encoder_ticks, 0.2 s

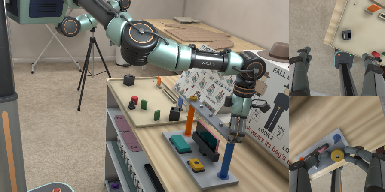R joints 21 57 49 52 -86 105, 412 -701 169, 0 0 -100, -76 -65 0, 33, tips 0 -25 129, 12 25 130, -12 24 130. L joints 32 -8 83 -7 -115 91, 567 183 218, 0 0 -100, 0 -100 0, 126, tips 0 75 145, 12 -74 147, -12 -74 147. Torso joints 846. Base. Camera -320 -1138 643, 58 70 -41, 79 -61 8
2291,2697,2602,2635,1064,3247,33,0,-25,129,12,25,130,-12,24,130,2417,1959,2995,1966,736,3085,126,0,75,145,12,-74,147,-12,-74,147,846,0,0,2048

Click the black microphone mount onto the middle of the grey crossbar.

2267,2726,2655,2670,1038,3278,33,0,-25,129,12,25,130,-12,25,130,2416,1959,2997,1966,735,3084,126,0,75,145,12,-74,147,-12,-74,147,846,0,0,2048
